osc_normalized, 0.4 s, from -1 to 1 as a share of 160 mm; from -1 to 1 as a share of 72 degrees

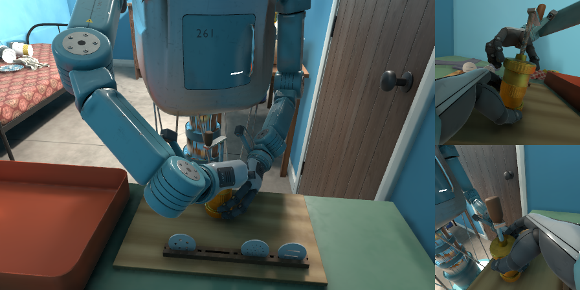R 403 -94 115, -77 14 -62, 16 99 3, 67, tips 15 5 124, 21 88 125, 4 88 126. L 395 -90 28, 3 -85 -53, -98 9 -20, 54, tips 17 -14 124, 21 -82 125, 4 -85 126. Base. Camera 881 -296 490, -80 32 -51, 35 93 3

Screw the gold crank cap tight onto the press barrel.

[0.000, 0.000, 0.000, 0.000, 0.000, 0.000, -0.28, 0.000, 0.030, 0.000, 0.000, -0.032, 0.000, 0.000, -0.031, 0.000, 0.000, 0.000, 0.000, 0.000, 0.000, 0.000, 0.18, 0.000, 0.000, 0.000, 0.000, 0.000, 0.000, 0.000, 0.000, 0.000, 0.000, 0.000, 0.000]
